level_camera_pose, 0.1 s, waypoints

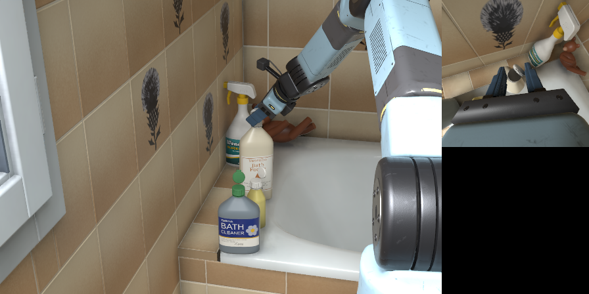R 74 660 1612, -52 68 52, 47 -28 83, 40. Camera 909, -1 42 91, 100 3 0
R519665653448568552547472583040

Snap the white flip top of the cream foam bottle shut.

R518665652446556563547458577039
